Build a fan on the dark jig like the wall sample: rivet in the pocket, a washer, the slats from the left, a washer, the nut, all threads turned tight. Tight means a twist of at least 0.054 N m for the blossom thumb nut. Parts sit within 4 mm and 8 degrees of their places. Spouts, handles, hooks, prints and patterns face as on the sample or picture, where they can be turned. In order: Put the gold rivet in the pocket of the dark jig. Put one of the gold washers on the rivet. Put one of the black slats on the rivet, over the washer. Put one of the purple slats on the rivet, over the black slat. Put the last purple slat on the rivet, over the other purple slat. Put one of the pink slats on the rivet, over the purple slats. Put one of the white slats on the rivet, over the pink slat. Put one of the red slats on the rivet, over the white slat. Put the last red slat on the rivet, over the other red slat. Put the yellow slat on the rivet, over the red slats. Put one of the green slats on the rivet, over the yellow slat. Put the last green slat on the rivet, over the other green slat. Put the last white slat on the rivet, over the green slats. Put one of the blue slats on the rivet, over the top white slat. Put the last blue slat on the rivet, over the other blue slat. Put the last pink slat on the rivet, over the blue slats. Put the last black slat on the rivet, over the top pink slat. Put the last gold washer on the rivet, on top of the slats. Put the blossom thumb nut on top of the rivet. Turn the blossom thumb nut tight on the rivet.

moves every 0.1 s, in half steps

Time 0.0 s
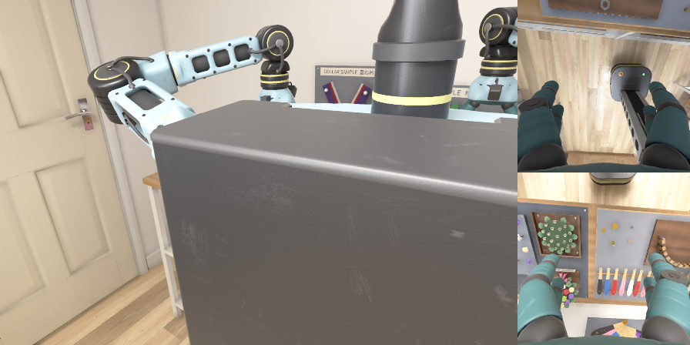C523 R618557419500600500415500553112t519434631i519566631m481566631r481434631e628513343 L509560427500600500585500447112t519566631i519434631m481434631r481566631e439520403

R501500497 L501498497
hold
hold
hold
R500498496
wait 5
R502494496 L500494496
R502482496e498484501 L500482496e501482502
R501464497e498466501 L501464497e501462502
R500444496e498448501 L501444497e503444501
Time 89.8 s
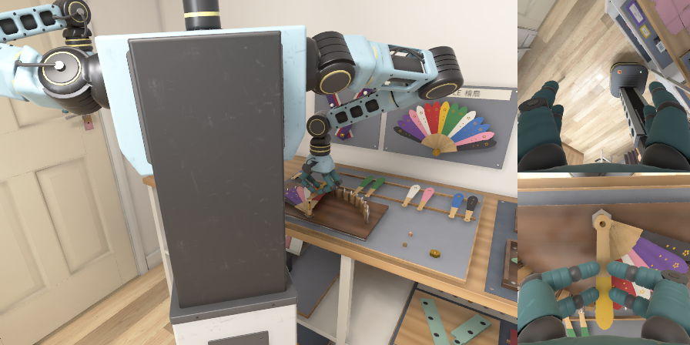C523 R543616478500600500420500560007t519489609i519511609m481514609r481487609e601525442 L390538470500600500599500516112t519566631i519434631m481434631r481566631e353499406

hold
hold
R501506497
R502510496
R502516496
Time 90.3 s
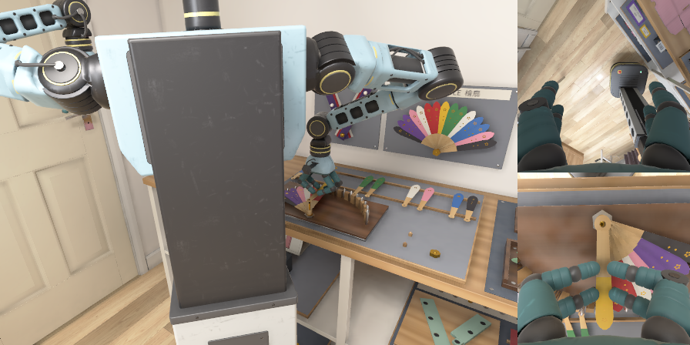C523 R543617477500600500420500560007t519489609i519511609m481514609r481487609e600526442 L390538470500600500599500516112t519566631i519434631m481434631r481566631e353499406

R502520496
R501530497
R501538497i500497498m500497498r500502499
R499534498t500501499i500499499m500499499r500501499
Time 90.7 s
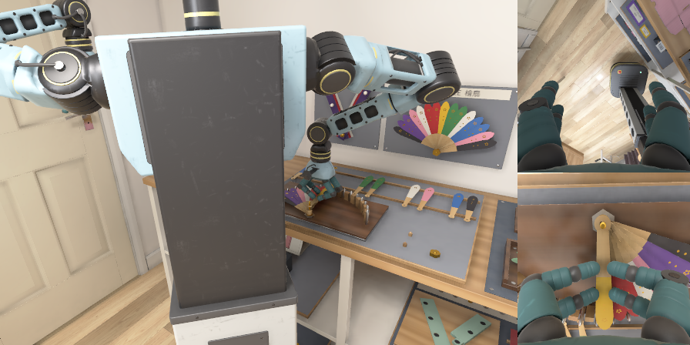C523 R543622477500600500420500560007t519489609i519511609m481514609r481487609e600528443 L390538470500600500599500516112t519566631i519434631m481434631r481566631e353499406

R501522497t500499500i500501500m500501500r500499500
Rt500496500i500504500m500504500r500496500
R502504499t500494500i500506500m500506500r500494500
Rt500494500i500506500m500504500r500496500
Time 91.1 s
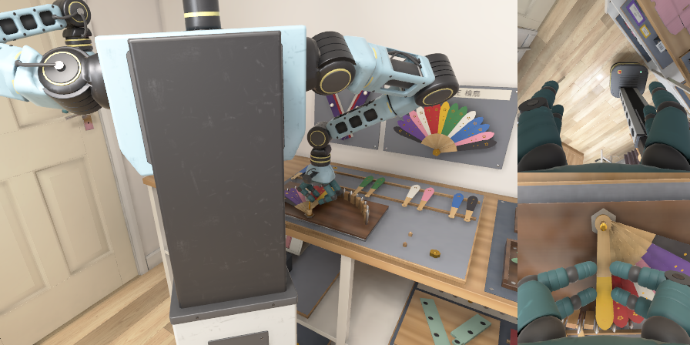C523 R543624477500600500420500560015t519484609i519515609m481518609r481483609e599529443 L390538470500600500599500516112t519566631i519434631m481434631r481566631e353499406

hold
hold
hold
hold
R502488499
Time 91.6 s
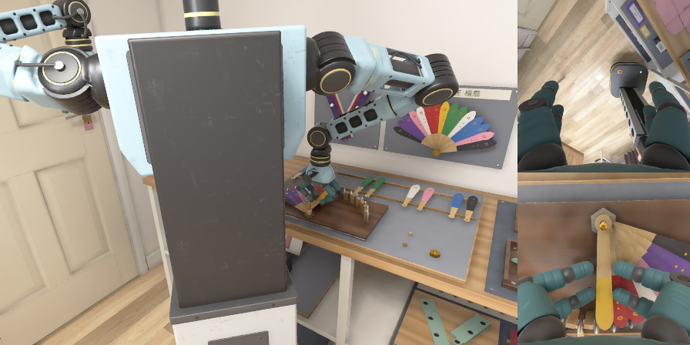C523 R543624477500600500420500560020t519482609i519518609m481518609r481482609e599529443 L390538470500600500599500516112t519566631i519434631m481434631r481566631e353499406

R508478505
R528470520
R551468540
R578470558
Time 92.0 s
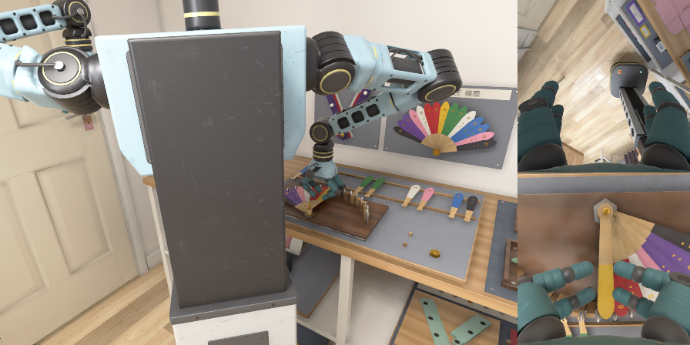C523 R546620480500600500420500560020t519482609i519518609m481518609r481482609e600526442 L390538470500600500599500516112t519566631i519434631m481434631r481566631e353499406

R594474572
R606480581502498499500
R611488586
R612494587
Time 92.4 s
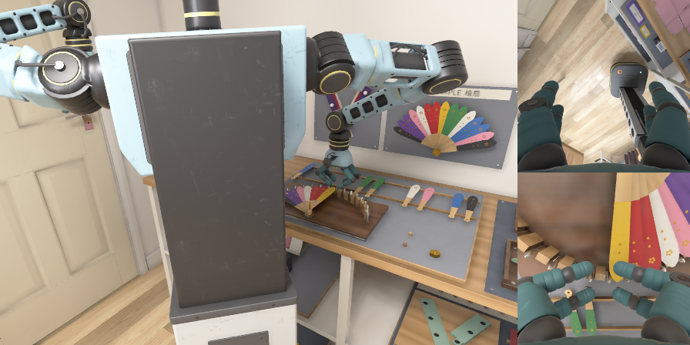C523 R562617492500600500420500560020t519482609i519518609m481518609r481482609e601522440 L390538470500600500599500516112t519566631i519434631m481434631r481566631e353499406

R612502587
R607518583
R600538576e481534539
R582552561
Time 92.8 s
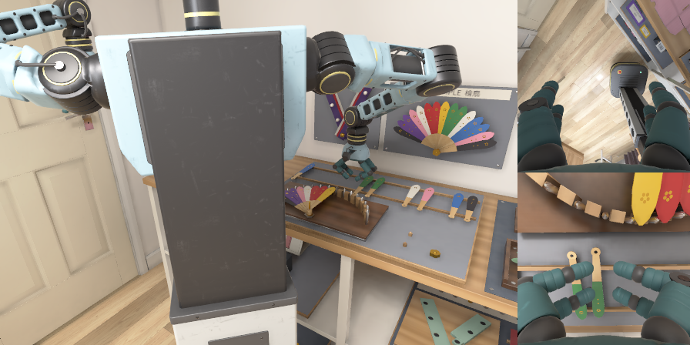C523 R579619506499600500420500559020t519482609i519518609m481518609r481482609e600525443 L390538470500600500599500516112t519566631i519434631m481434631r481566631e353499406

R561554545
R536540525
hold
R505510501
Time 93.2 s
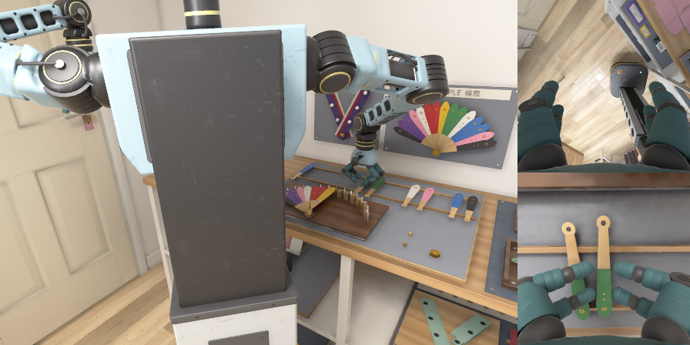C523 R586626511499600500420500559020t519482609i519518609m481518609r481482609e597530448 L390538470500600500599500516112t519566631i519434631m481434631r481566631e353499405

hold
hold
hold
R497510499
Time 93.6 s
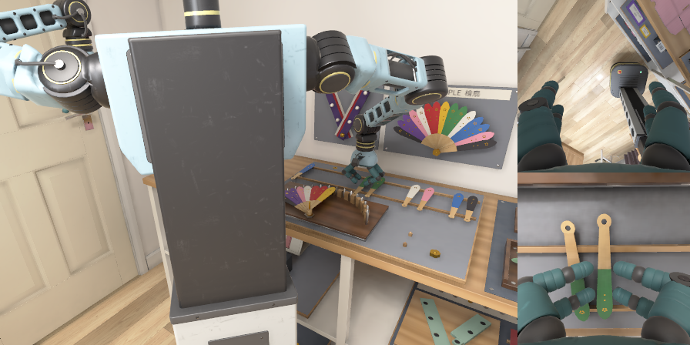C523 R587627512500600500420500559020t519482609i519518609m481518609r481482609e597530448 L390538470500600500599500516112t519566631i519434631m481434631r481566631e353499405

R497518499
R497526499500502500500
R497526499t500505500i500495500m500495500r500505500
hold
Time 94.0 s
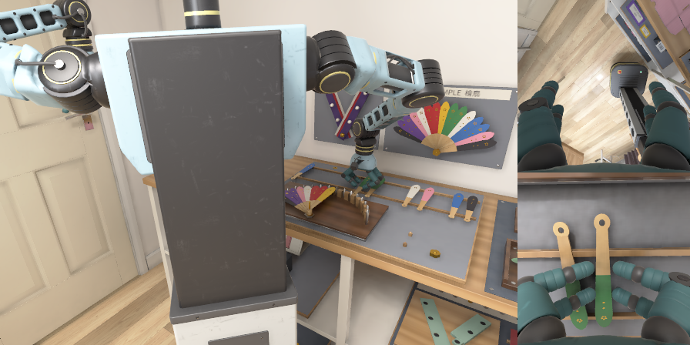C523 R586631512500600500420500560017t519484609i519516609m481517609r481484609e596532449 L390538470500600500599500516112t519566631i519434631m481434631r481566631e353499405

R499508498500500500500t500505500r500505500
Rt500505500i500495500m500495500r500505500
Rt500505500i500495500m500500501r500499500
R499500498t500505500i500495500
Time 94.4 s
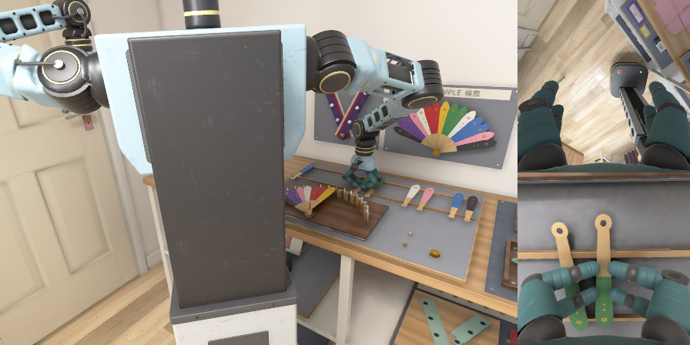C523 R586631512500600500420500560007t519489609i519512609m481514609r481486609e596532449 L390538470500600500599500516112t519566631i519434631m481434631r481566631e353499406

Rt500501500i500499500m500499500r500501500
Rt500502498i500497497m500497498r500504498
Ri500496496m500495497r500506497
R499500498
R499490498t500503498i500496497r500504498
R497476495
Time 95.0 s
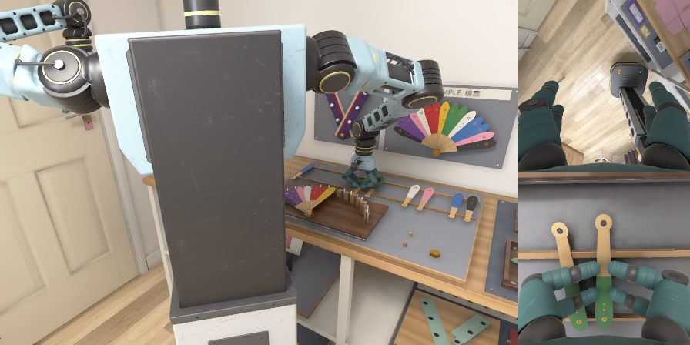C523 R586630512500600500420500560007t519489609i519512609m481514609r481487609e596532449 L390538470500600500599500516112t519566631i519434631m481434631r481566631e353499406

R487450487500504500500
R472430472500506500500
R446424451500510500500
R421430433500512500500
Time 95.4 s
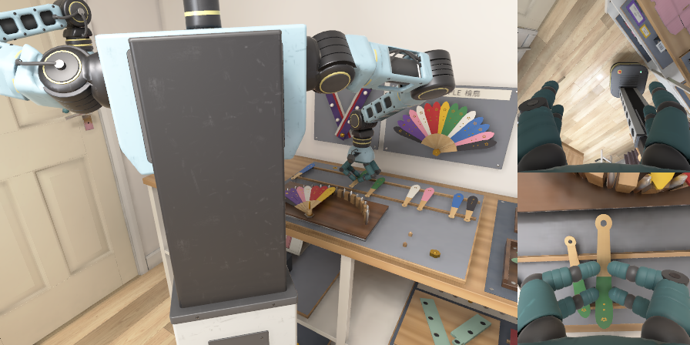C523 R581621508500600501422500563007t519489609i519512609m481514609r481486609e599527445 L390538470500600499599500516112t519566631i519434631m481434631r481566631e353499405

R401448415498514501500
R390468404498514501500
R385482399498512501500
R383488397498512501500
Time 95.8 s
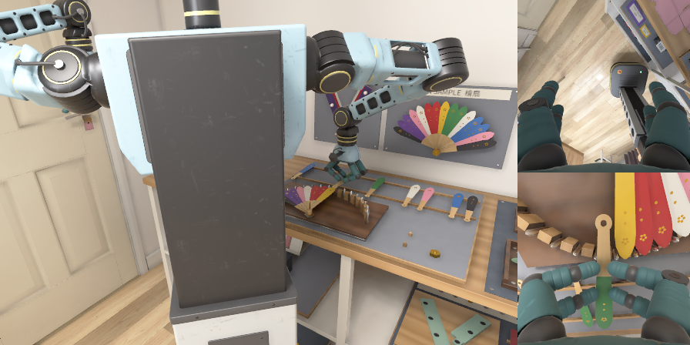C523 R565615493501600500427500568007t519489609i519512609m481514609r481486609e602521440 L390538470500600499599500516112t519566631i519434631m481434631r481566631e353499406

R387492399498512501500
R393496405498512501500
R409502421499510503500
R429508439
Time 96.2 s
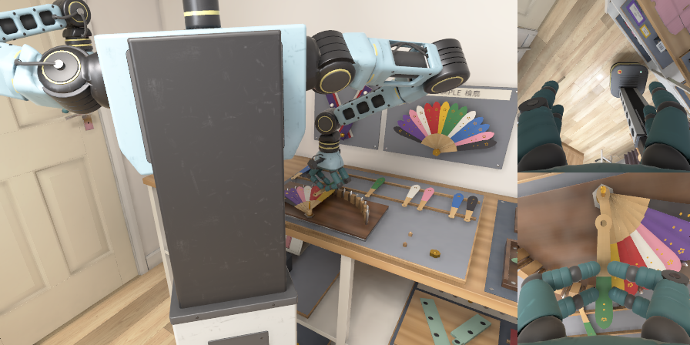C523 R549615479501600500431500572007t519489609i519512609m481514609r481486609e602522439 L390538470500600500599500516112t519566631i519434631m481434631r481566631e353499406

R459508462
R479506480
hold
hold
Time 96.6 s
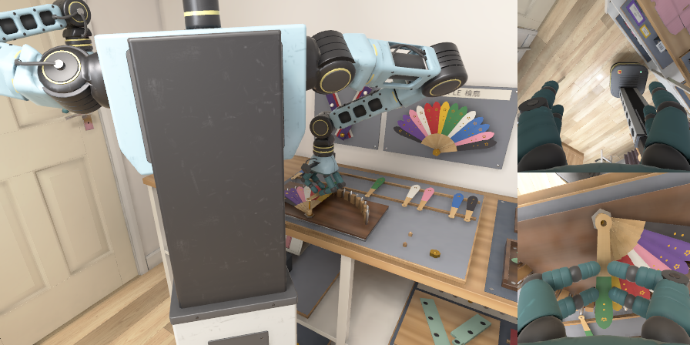C523 R545616476500600500431500573007t519489609i519512609m481514609r481486609e601523440 L390538470500600500599500516112t519566631i519434631m481434631r481566631e353499406

Rm500496498
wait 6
R502504496
R504510495502498499500
R504514495
